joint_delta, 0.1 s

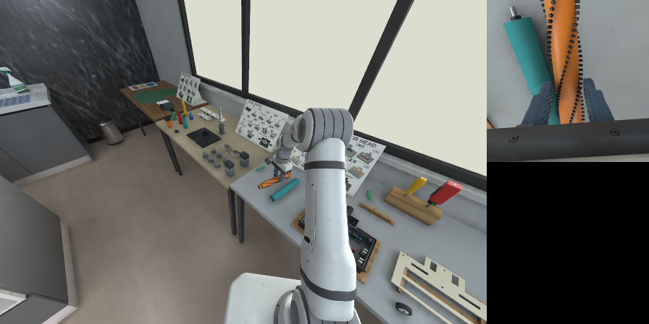R joints -4 41 94 1 46 -123, 634 45 88, -2 2 -100, 80 59 0, 36. Torso joints 496. Base. Camera 7 160 735, 74 9 -66, 12 -99 0

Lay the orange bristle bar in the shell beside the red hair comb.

R535463557508497555495 B500500500
